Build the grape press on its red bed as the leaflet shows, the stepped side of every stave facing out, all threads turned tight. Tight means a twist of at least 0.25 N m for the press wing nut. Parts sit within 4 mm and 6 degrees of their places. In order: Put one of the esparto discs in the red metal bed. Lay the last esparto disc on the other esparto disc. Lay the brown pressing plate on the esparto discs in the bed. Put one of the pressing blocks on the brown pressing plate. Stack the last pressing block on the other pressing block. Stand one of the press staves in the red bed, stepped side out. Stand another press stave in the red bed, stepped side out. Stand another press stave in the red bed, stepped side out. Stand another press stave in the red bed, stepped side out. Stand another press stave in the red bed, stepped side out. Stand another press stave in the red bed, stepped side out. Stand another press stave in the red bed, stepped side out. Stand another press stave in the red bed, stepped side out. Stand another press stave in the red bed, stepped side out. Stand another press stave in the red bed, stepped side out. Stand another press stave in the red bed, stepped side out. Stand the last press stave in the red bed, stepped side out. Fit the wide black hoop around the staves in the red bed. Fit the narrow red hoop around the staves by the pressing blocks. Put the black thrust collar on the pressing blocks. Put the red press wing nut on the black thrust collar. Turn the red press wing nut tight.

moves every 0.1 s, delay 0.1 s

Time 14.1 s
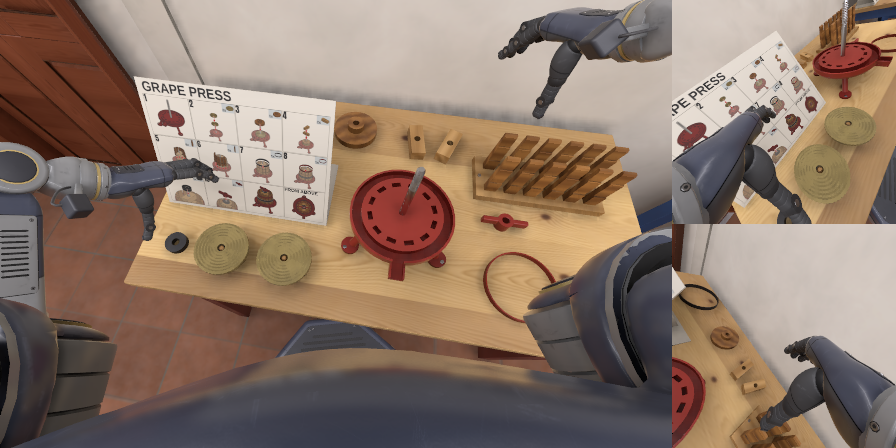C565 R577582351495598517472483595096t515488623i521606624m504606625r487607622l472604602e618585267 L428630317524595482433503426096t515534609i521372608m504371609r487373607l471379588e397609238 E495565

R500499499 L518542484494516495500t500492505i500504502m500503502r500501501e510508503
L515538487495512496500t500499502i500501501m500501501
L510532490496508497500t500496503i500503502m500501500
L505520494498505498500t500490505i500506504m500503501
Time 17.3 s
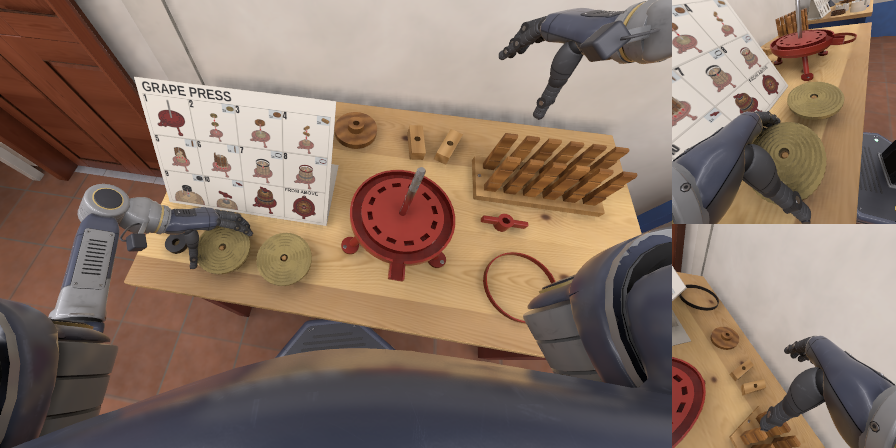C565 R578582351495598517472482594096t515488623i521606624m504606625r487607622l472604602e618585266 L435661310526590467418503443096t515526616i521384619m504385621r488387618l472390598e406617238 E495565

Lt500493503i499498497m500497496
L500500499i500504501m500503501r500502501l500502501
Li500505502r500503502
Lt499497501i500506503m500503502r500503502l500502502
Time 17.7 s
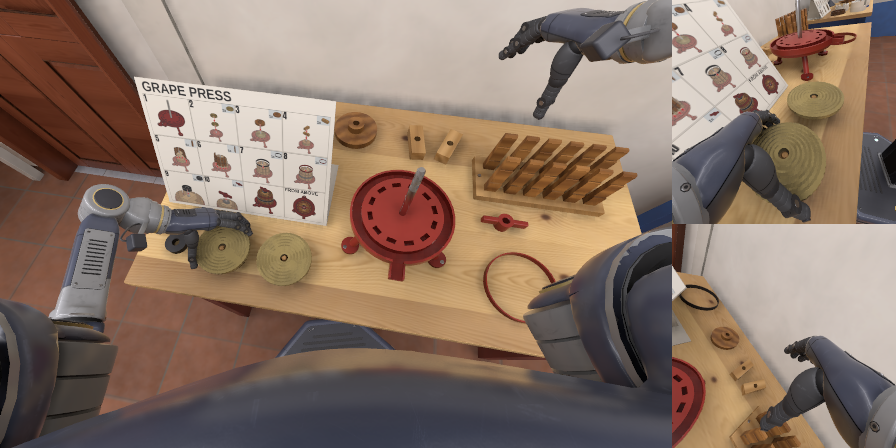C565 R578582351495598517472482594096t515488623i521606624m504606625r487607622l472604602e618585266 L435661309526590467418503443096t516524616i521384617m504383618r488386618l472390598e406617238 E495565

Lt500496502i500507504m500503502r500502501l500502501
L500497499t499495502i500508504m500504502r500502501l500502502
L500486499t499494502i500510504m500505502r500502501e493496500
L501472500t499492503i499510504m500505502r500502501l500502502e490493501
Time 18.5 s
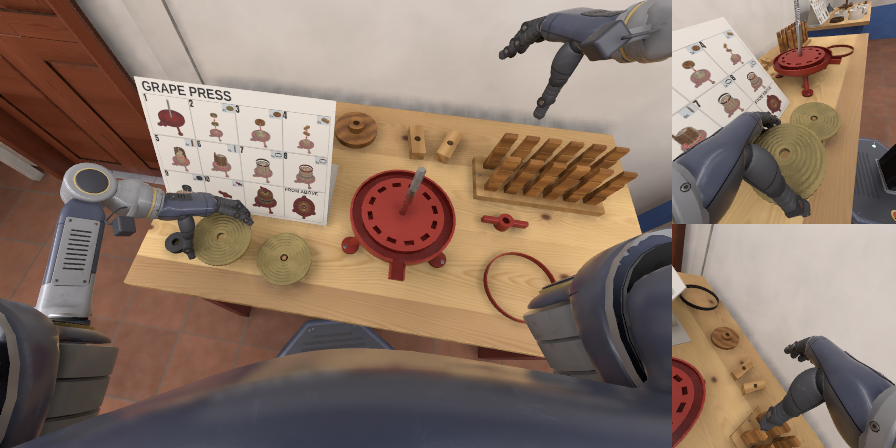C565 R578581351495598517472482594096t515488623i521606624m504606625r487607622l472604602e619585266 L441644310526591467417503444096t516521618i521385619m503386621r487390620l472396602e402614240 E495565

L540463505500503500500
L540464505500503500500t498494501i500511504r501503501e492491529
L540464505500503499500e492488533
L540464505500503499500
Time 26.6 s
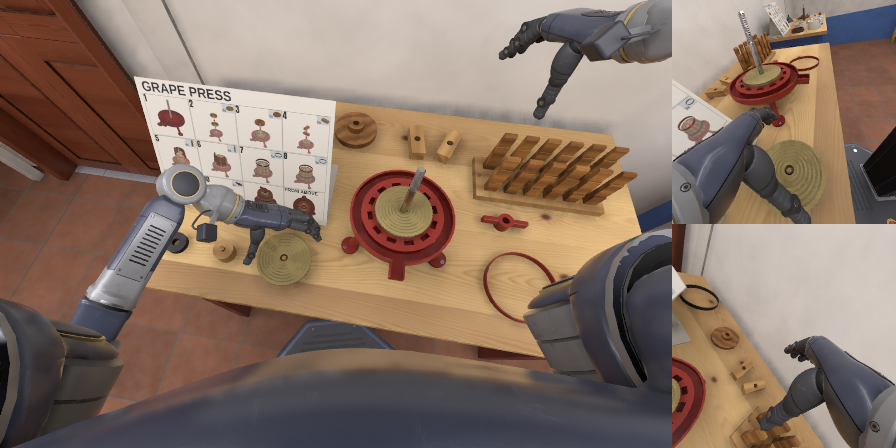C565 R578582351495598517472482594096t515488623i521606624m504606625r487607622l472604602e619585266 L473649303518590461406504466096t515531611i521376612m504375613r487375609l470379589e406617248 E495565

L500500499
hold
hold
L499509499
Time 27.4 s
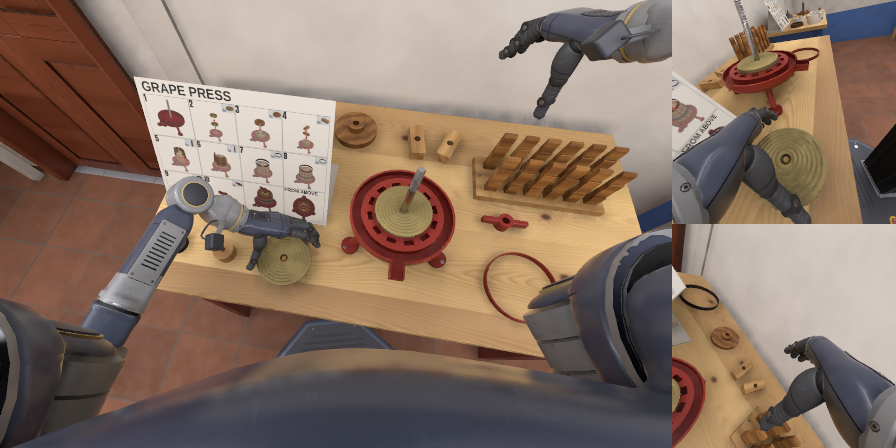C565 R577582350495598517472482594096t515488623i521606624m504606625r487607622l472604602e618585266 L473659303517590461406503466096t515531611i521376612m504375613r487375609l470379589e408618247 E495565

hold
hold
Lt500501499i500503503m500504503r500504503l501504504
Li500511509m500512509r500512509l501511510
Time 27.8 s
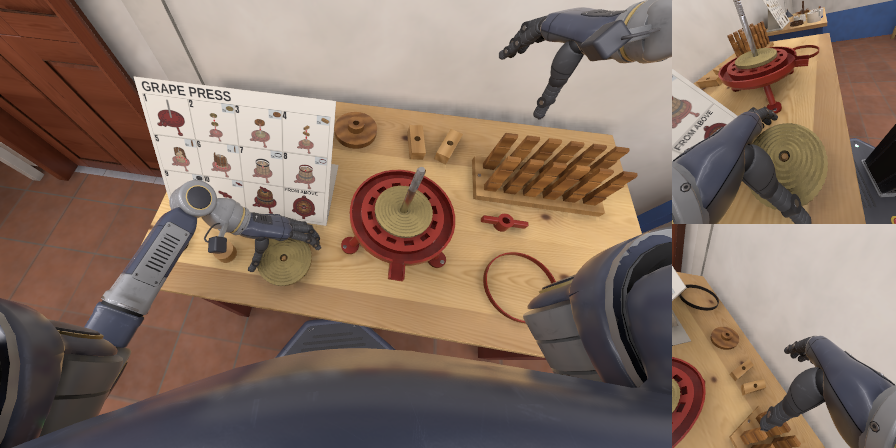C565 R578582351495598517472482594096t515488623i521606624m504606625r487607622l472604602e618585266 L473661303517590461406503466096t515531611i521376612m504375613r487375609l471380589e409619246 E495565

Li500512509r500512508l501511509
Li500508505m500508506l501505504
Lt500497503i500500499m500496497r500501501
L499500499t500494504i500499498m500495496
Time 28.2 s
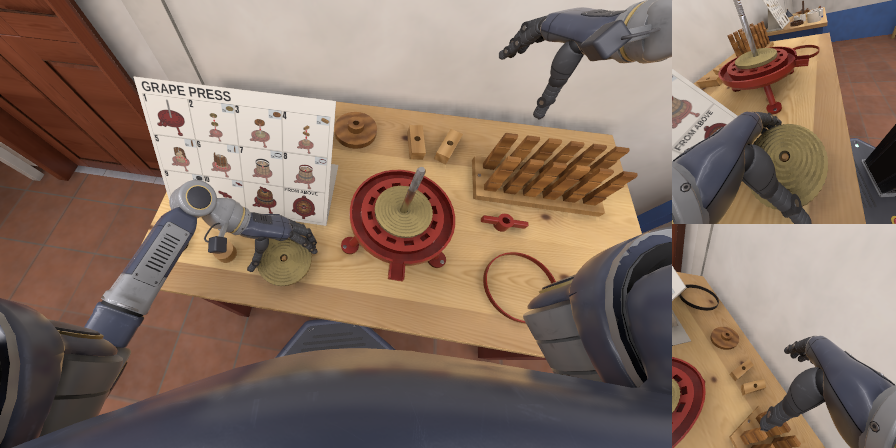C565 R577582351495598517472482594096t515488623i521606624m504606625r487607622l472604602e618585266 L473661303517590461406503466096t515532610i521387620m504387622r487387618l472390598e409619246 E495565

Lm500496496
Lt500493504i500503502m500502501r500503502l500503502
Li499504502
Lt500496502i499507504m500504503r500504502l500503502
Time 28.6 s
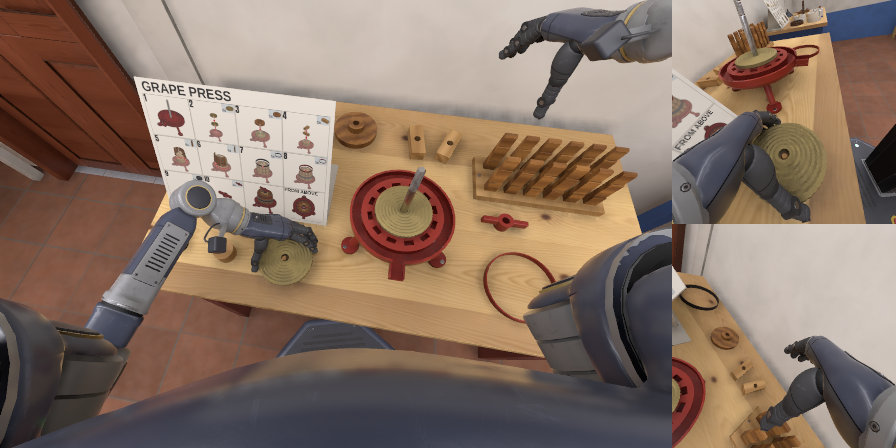C565 R578582351495598517472482594096t515488623i521606624m504606625r487607622l472604602e618585266 L473661303517590461406503466096t516524616i521385619m504383619r487387619l472391599e409619246 E495565

Lt499495502i499510504m500504502r500504502l500503502
L500498499t499495502i500511505m500505502l500503502
L500487499t499494502i500513505m500505502r500503501
L501473499t499494503i500513505m500505502r501503501l500501501
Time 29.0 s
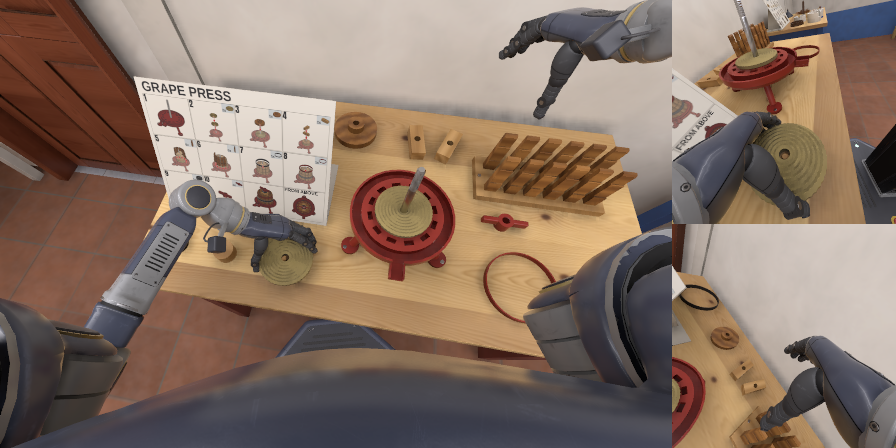C565 R578582351495598517472482594096t515488623i521606624m504606625r487607622l472604602e618585266 L473660303517590461406503466096t516521618i521385620m504386621r487391621l472395601e409619246 E495565

L504464500t498494502
L508460502
L515458504e492490525
L521457506t499494502i499511504r500503501e492488533
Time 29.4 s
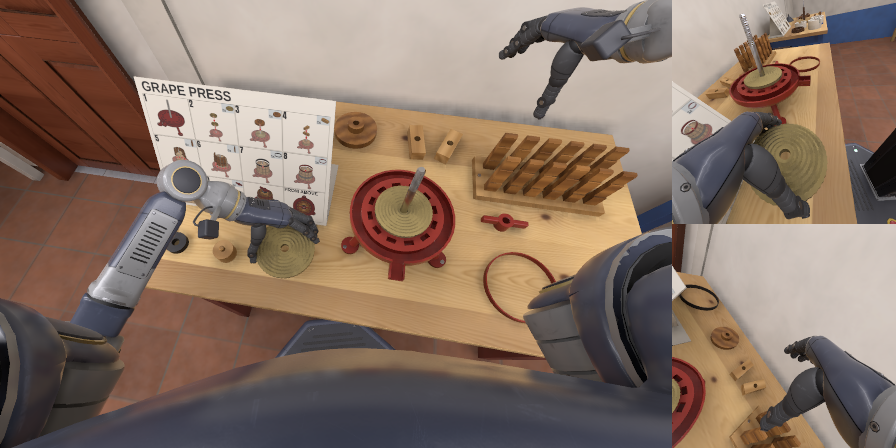C565 R578582351495598517472482594096t515488623i521606624m504606625r487607622l472604602e618585266 L475644304517591461406503466096t515521618i522386620m504387622r488391621l472395602e406617250 E495565

L524456507500500500500
L524456506
L524456506
L524457507
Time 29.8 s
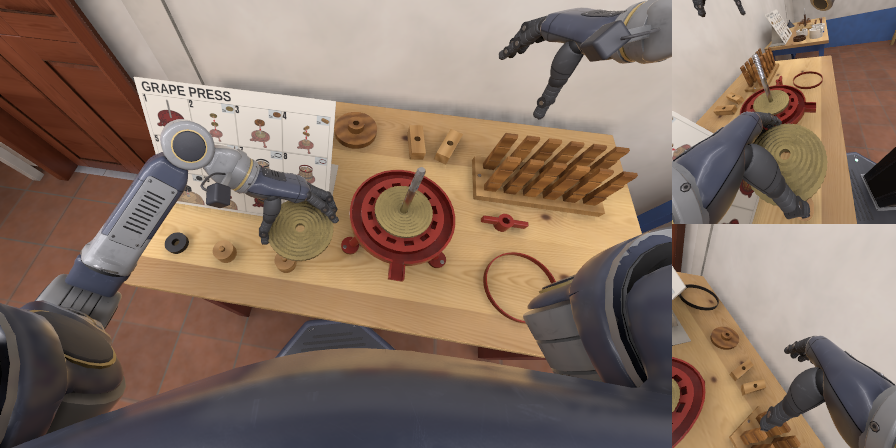C565 R577582350495598517472482594096t515488623i521606624m504606625r487607622l472604602e618585266 L486624307516591461406502466096t515522618i521386620m504387622r487392621l472395602e404611266 E495565

L525457507t498495502i499512504e504475543
L527458508e507472543
L529461509
L532464510
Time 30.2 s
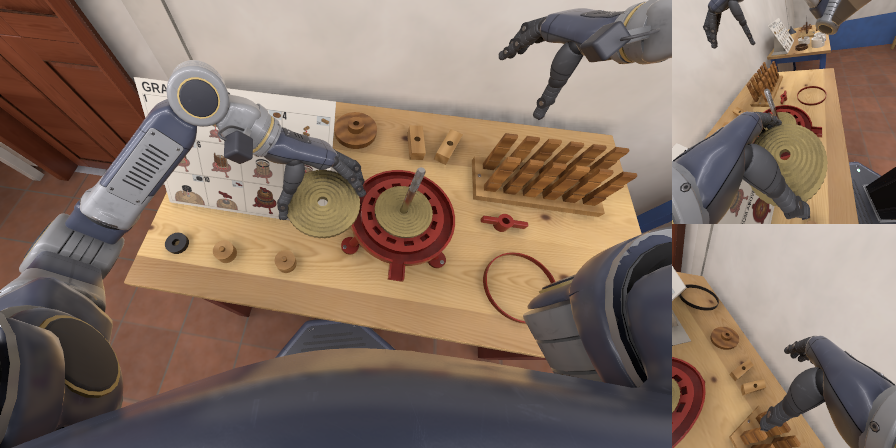C565 R577582350495598517472482594096t515488623i521606624m504606625r487607622l472604602e618586266 L498606311516591461406502466096t515523618i521387620m504387622r487392621l472395602e407600285 E495565

L537469511
L540476511
L543487512e531480528
L545498514e533485522
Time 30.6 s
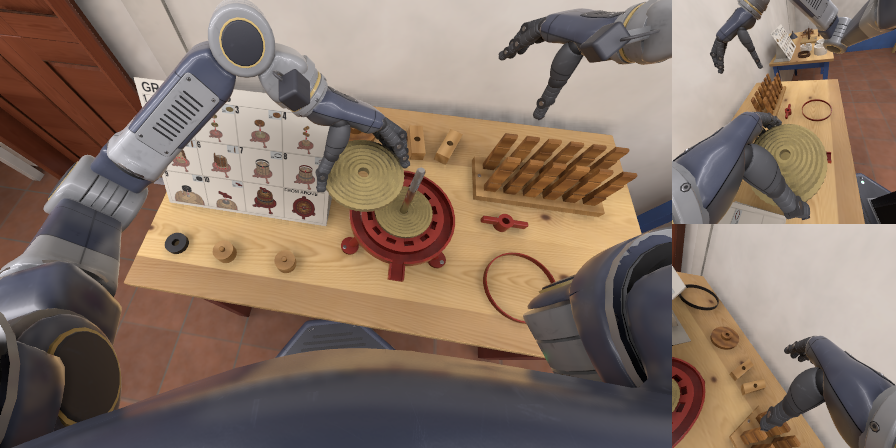C565 R577582350495598517472482594096t515488623i521606624m504606625r487607622l472604602e618585266 L515594316516590461406502466096t515523618i521387620m504387622r487392621l472395602e418589302 E495565

L545506514e535490517
L543512514
L534516511
L523516507
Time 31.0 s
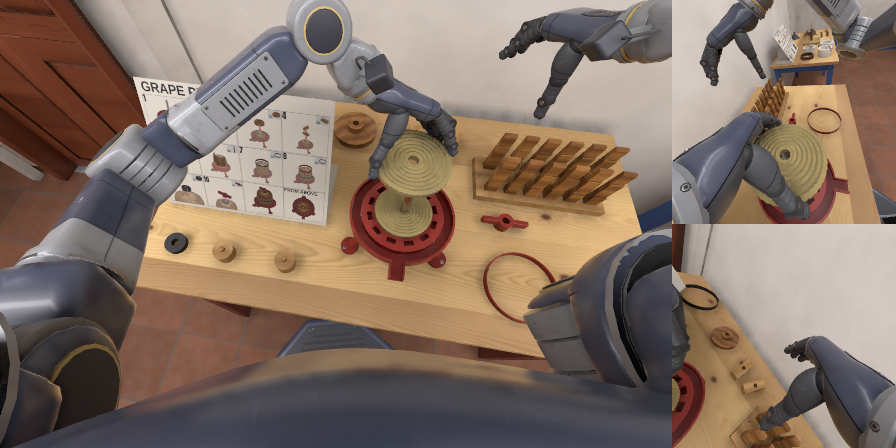C565 R577582350495598517472482594096t515488623i521606624m504606625r487607622l472604602e618585266 L535597322516590460406502467096t515523618i521387620m504387622r487392621l472395602e433583310 E495565

L510511503t499494502r500504501
hold
hold
hold
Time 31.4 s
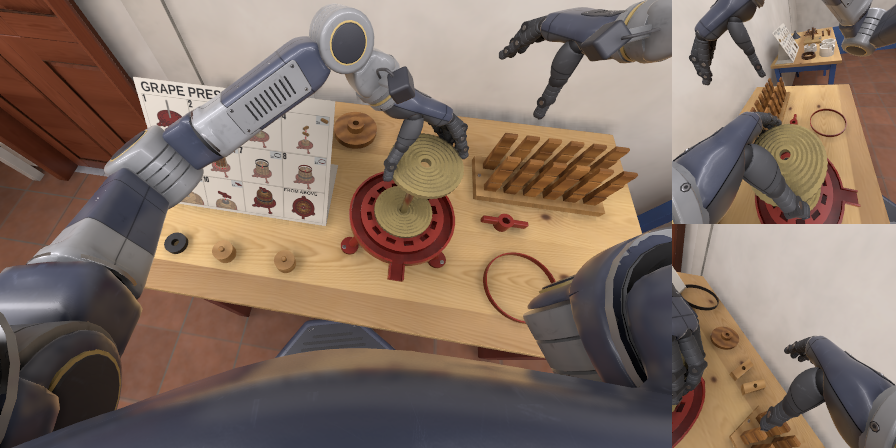C565 R577582350495598517472482594096t515488623i521606624m504606625r487607622l472604602e618585266 L539600323517590461406503466096t515523618i521387620m504387622r487393621l472395602e438584310 E495565

hold
hold
L498502500499500498500
L497505500498500496500
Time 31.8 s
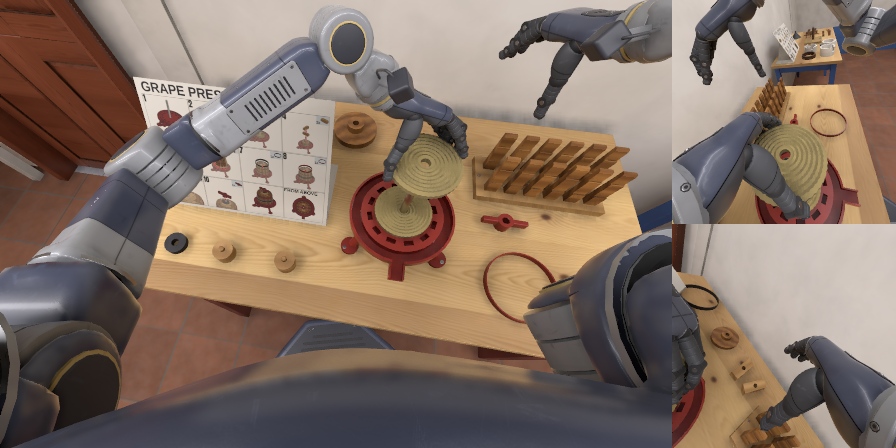C565 R577582350495598517472482594096t515488623i521606624m504606625r487607622l472604602e618585266 L539601323517590461406503466096t515523618i521387620m504387622r487393621l472395602e438584310 E495565

L497509500498500497500
L498514499
L499522498
L500529498e498512493
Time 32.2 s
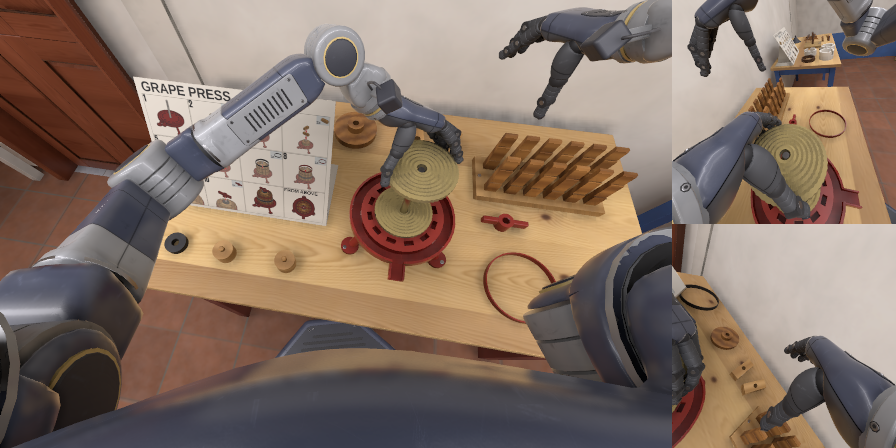C565 R577582350495598517472482594096t515488623i521606624m504606625r487607622l472604602e618585266 L539606324520589458406505466096t515523618i521387620m504387622r487393621l472395602e437589308 E495565

L499538499e498515490
L498545499e499519487
L499548499e501520486
L499545499e502518487
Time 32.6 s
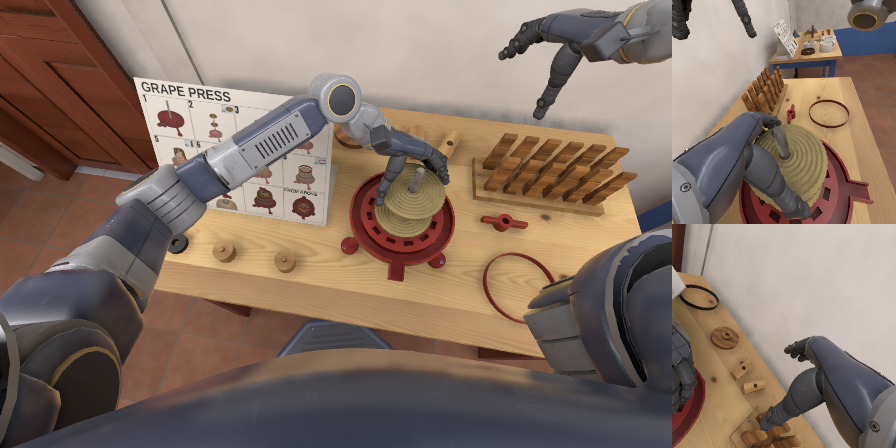C565 R577582350495598517472482594096t515488623i521606624m504606625r487607622l472604602e618585266 L539624324520589458406505466096t515523618i521387620m504387622r487393621l472395602e436596303 E495565

L499536498
L499525498
L499513499
hold
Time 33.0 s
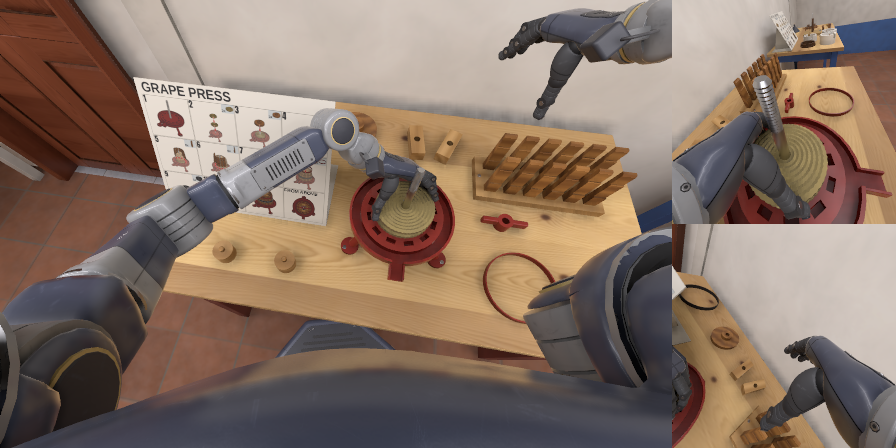C565 R577582350495598517472482594096t515488623i521606624m504606625r487607622l472604602e618586266 L539639324520589458406505466096t515523618i521387620m504387622r487392621l472395602e437603299 E495565

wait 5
Lt498494502i500512504m501504501r501504501
hold
hold
hold
Ri501500500r500492501l500499501
Ri502500500m501500500r500462496l502480507
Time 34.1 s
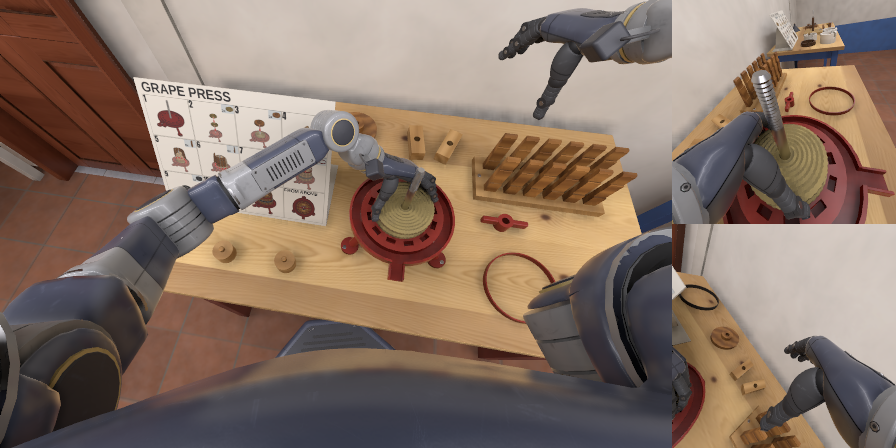C565 R577582350495598517472482594096t515488623i521606624m504606625r487606622l472604602e618585266 L539639324520589459406505466096t515523618i522387620m504387622r487393621l472395602e437603298 E495565

Rm502500500r502438471l505448498
Ri502500500m502500500r502448450l507439471
Rr503476452l505461452
Rl502488465
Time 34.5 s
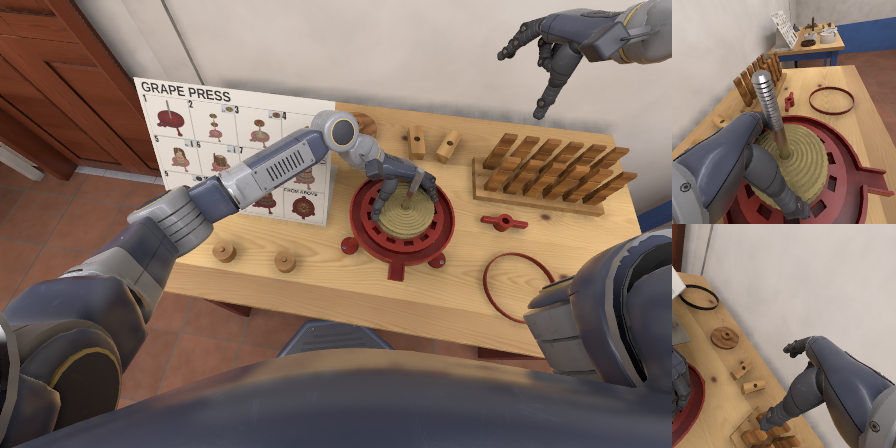C565 R577582350495598517472482594096t515488623i524605624m506606625r490541582l478542587e618585266 L539639324520589459406505466096t515523618i522387620m504387622r487393621l472395602e437603298 E495565

Rl500500484
Rl500501495
Lt499497501i499506502m500502500r501502501
Lt501500500i500500501m500500501r500500501
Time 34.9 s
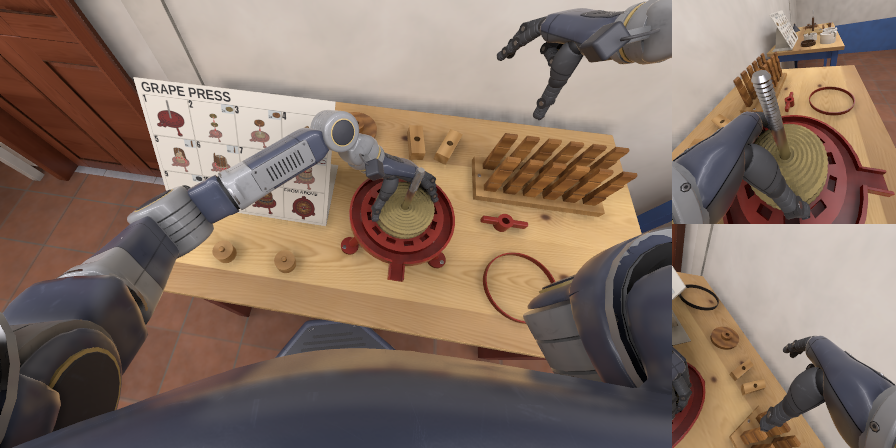C565 R577582350495598517472482594096t515488623i524605624m506606625r490540567l478539561e618585266 L539639324520589459406505466096t515523618i522387620m504387622r487393621l472395602e437603298 E495565

Lt499501499i500499499m500498499r500499499l500498499
Lt500503498i500498498m500497498r500498498l500497498
Lt500504497i500494496m500497497r500497497l500496497
L499499498t500507495i500489492m500492494r500490494l500490492
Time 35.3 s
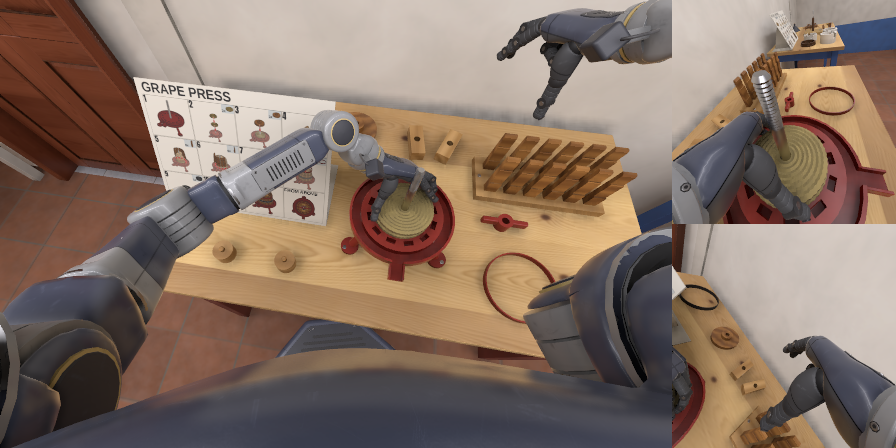C565 R577582350495598517472482594096t515488623i524605624m506606625r490540566l478539560e618585266 L539639324520589459406505466096t515525616i522386621m504385620r487390620l472393601e437603298 E495565

Lt499504497i500493493
Lt499501499i500494494m500496497r500491494
Lt500498501r500495496l499496496
Li499499499l499496496
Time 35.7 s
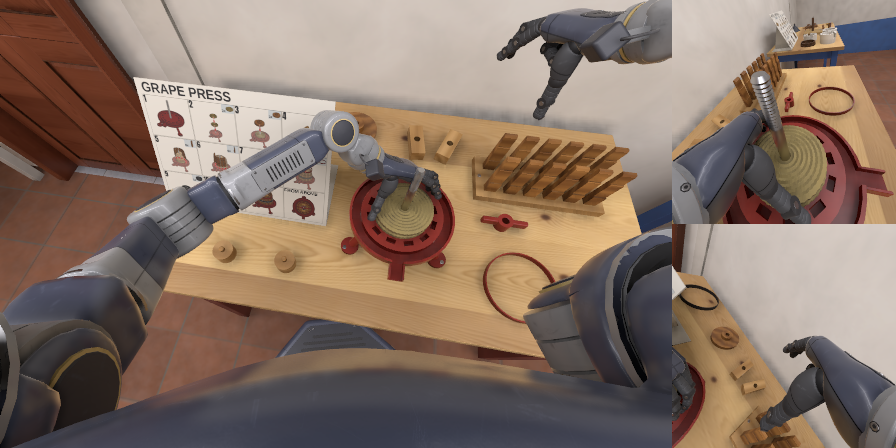C565 R577582350495598517472482594096t515488623i524605624m506606625r490540566l478539560e618585266 L539639324520589459406505466096t515530613i522378614m504378615r487379613l472385594e437603298 E495565

L499491499
L499475499
R494504503499501501500t500501500i500499500m500499500 L499460500
R486513510498503502500 L499450499e498479516
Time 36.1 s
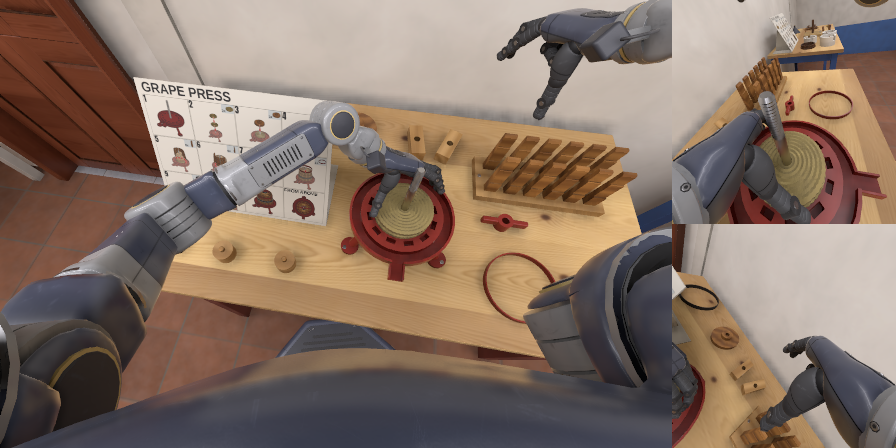C565 R577582351495598517472482595096t515488623i524605624m506606625r490540566l478539560e618585266 L539632324520589459406505466096t515528613i521378614m504378615r487378612l472383593e437602299 E495565

R479522517498504504500t500502501i500497501m500499500 L499446499e499474518
R474528523498505505500t500502501i500499501m500497500 L499444500e501473517
R471531525498506505500t500505501i500497501m500499500 L495447499500499500500e499476514
R469532525498506506500t500509502i500495501m500498500r500501499l501500499 L488452499501497501500e493479510
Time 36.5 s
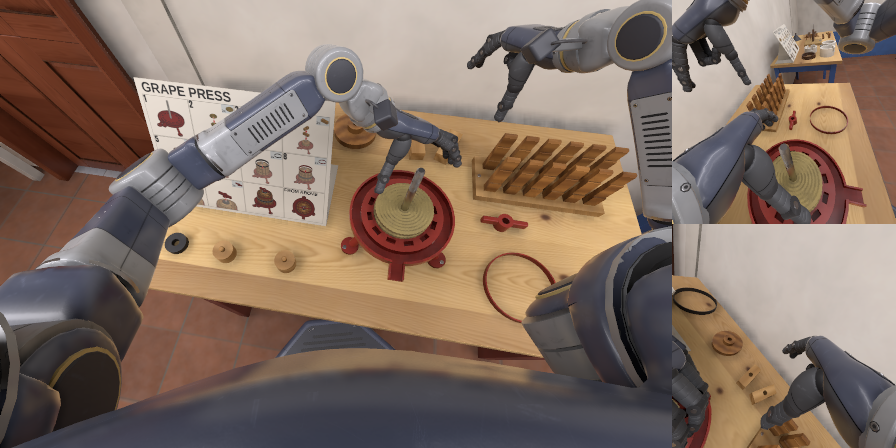C565 R568593359489599513480485597096t515490624i524604625m506604625r490540566l478539560e614589271 L539608324520589459406505466096t515528613i521378614m504378615r487378611l472383592e436591306 E495565

R469532525498506506500t500503501i500499500m500497500 L474464500502494501500e480486503
R470531526498506505500t500501500i500502499m500495500 L457480501504490501500
R469531526497506505500t500500499m500495500 L446491502505487502500
R469532525497507506500t500501499i500503498m500496500e480510519 L443493503505487502500
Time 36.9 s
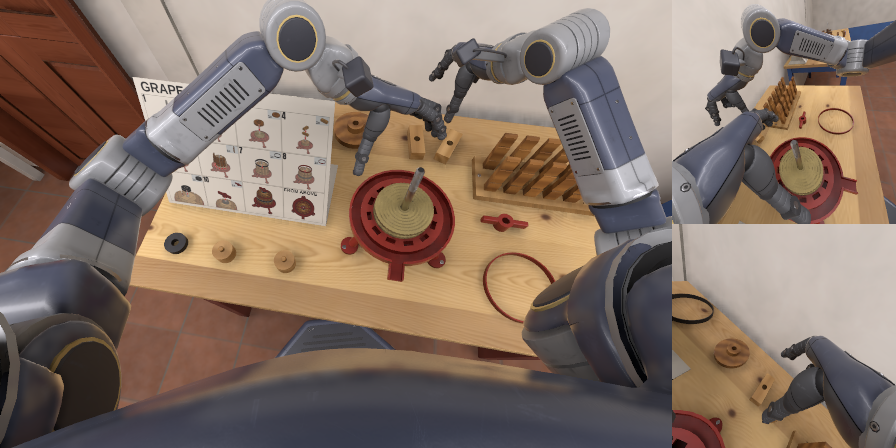C565 R554607371482598510490488599088t515495625i523596627m506600625r490541566l479539559e607595280 L525595325523591466411506455096t515528613i521378614m504378615r487378611l472383592e427586307 E495565

R470533525498507506500t500503499i500504498m500495500e479509518 L444493503505487502500
R471532526498506506500t500503500i500504498r500500501e477509518 L446493503505487503500
R471532526498506506500t500505501i500506499r500499500e476508519 L446494502505487503500
R471532526498507506500t500519501i500498500m500491500r500500498l500500498e475506519 L445494503505487503500
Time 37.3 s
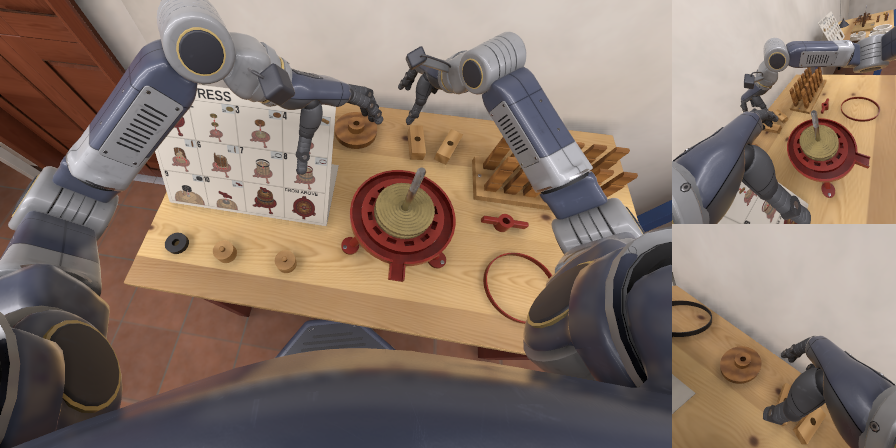C565 R541622383474596508500492600081t515499624i523595627m506595625r490541566l479539559e598599289 L501592328526594479422507438096t515528613i521378614m504378615r487378611l472383592e409588297 E495565

R470532526498507506500t500504500i501500498m500496500r499500500l500500501e473504519 L444493503505487503500
R470532526498506506500i501493499r500500501l500500501e472502520 L445493503505487502500
R471532526498506506500t500496499i500494499m500499500e471500520 L446494503505487503500
R472531527498507506500t500505500i500502500m500496500r500500499 L446493503504487504500
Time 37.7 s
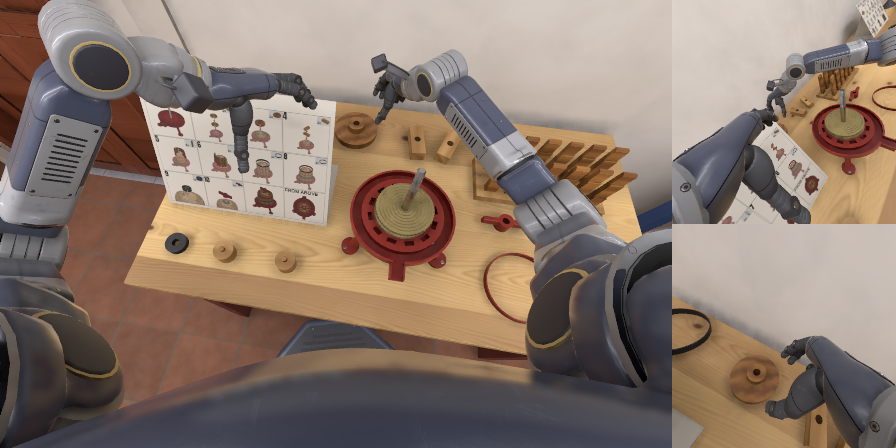C565 R528637395466594506509497599071t515505625i524592626m506590625r490540566l479539560e587601298 L477590330526596492436511424096t515528613i521378614m504378615r487378611l472383592e396591282 E495565

R476530523499506505500t501516499i499499501m500490499r500500497l500500498 L447493503504487505500e481497471
R483528516499504504500t500499500i500497500m500499500r499500500l500499500 L447493503504487505500e484495473
R491519509500503503500i500499499r500500501l500500501 L447493503503487505500e487496475
R497507503501502501500t499492500i500500499l500500501 L447493503503486505500e489497475
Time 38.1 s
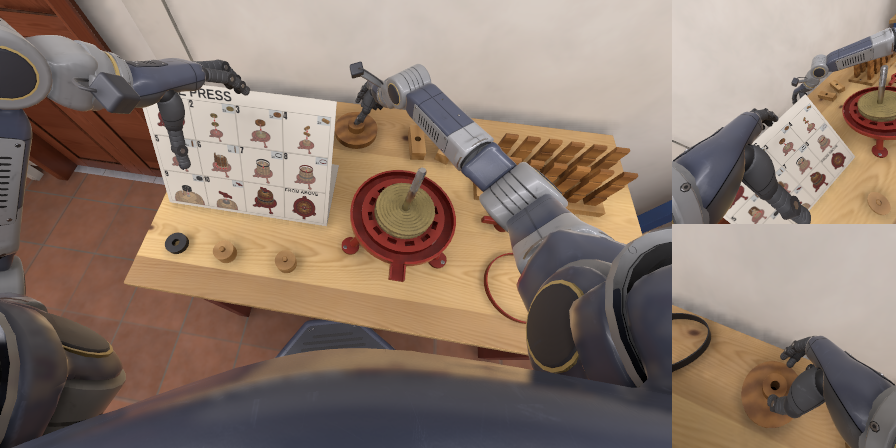C565 R519650404460592506516501599061t515512625i523589626m506585625r490540565l479539559e575600305 L453587332520598503453512413096t515528613i521378614m504378615r487378611l472383592e388591269 E495565

Ri500498500 L447493503503486506500
R501499499 L448493503503487506500
Ri500497500 L448493504504487505500
L448493504504487505500e494496482
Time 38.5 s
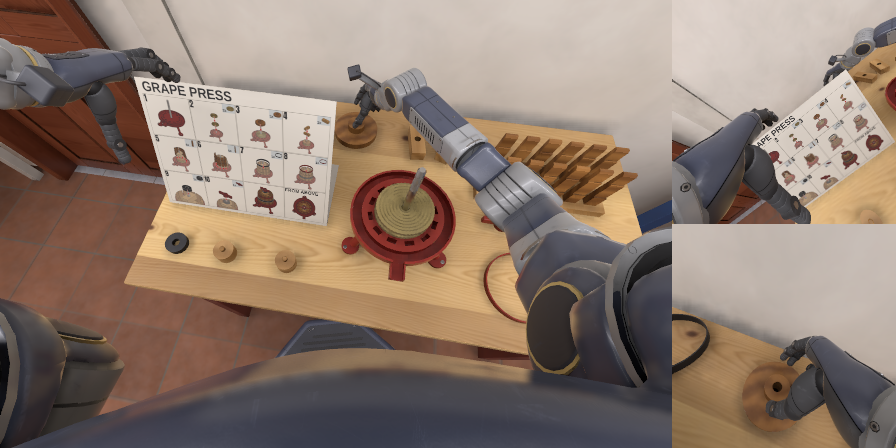C565 R518651405460591507518500598066t515507624i523588626m506587625r490540566l478539560e573600306 L428584335511599511471514405096t515528613i521378614m504378615r487378611l472383592e383590258 E495565

L453494503503488505500e495496485
L463495502502490504500e497496490
L477496501502493502500e498497494
L491498500501497501500
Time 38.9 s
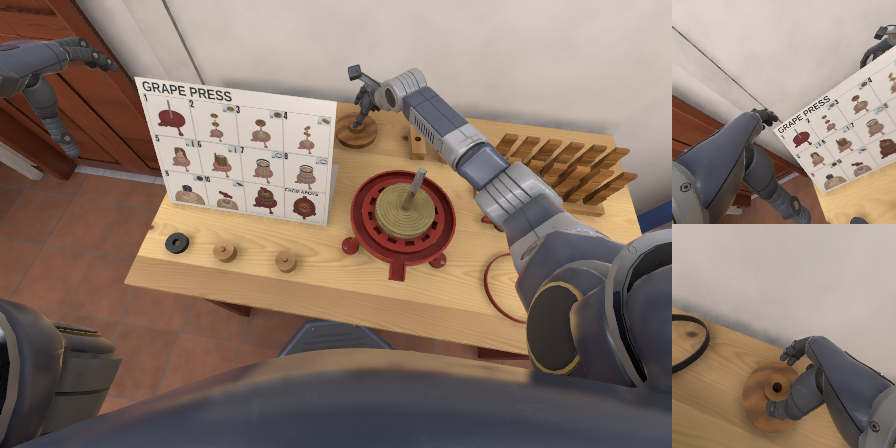C565 R518651405460591507518500598065t515507624i523587626m506587625r490540566l478539560e573600306 L409582337503599517486517402096t515528613i521378614m504378615r487378611l472383592e382589251 E495565

hold
hold
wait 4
L502499499
hold
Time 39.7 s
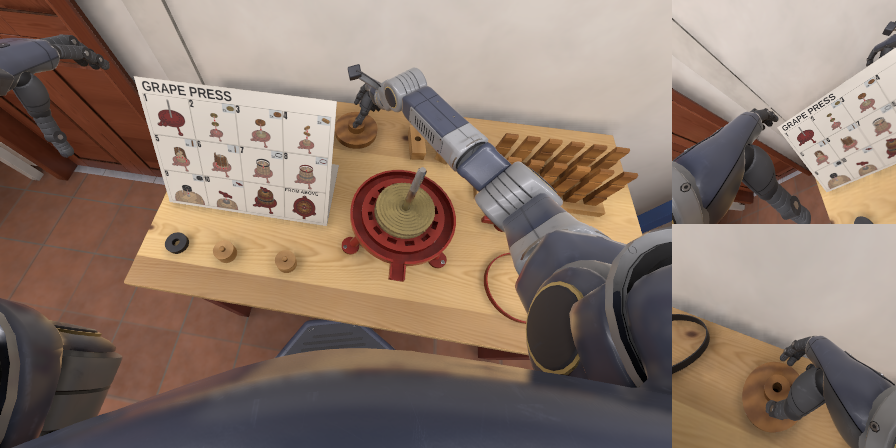C565 R518651405460591507518500598065t515507624i523587626m506587625r490540566l478539560e573600306 L408582337503599517487517402096t515528613i521378614m504378615r487378611l472383592e381588250 E495565

L502499499
hold
hold
hold
R501509499
